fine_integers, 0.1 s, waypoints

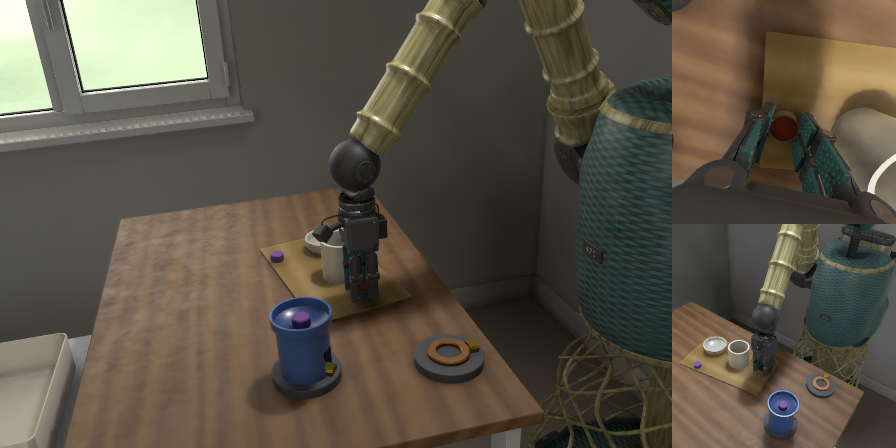R 638 -42 881, 0 -1 -100, 0 -100 1, 33. Camera 860 928 1451, -17 -90 -41, -97 21 -7
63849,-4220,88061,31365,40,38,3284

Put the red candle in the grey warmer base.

61659,918,91623,31421,1,2,3013
